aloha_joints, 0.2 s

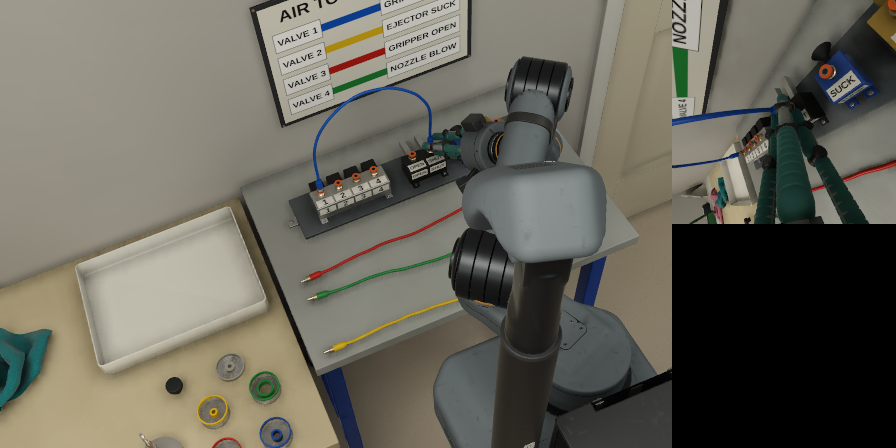R joints -22 62 69 103 92 62 -158, 695 -68 79, 75 35 -56, 12 -91 -40, 22. Torso joints 869. Base. Camera -339 367 1403, 57 -11 -81, -35 -93 -13
[-0.377, 1.085, 1.196, 1.792, 1.612, 1.075, -2.750, 0.17, 0.869, 0.000, 0.000, 0.000]

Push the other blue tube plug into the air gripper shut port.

[-0.377, 1.084, 1.199, 1.790, 1.613, 1.075, -2.750, 0.22, 0.869, 0.000, 0.000, 0.000]
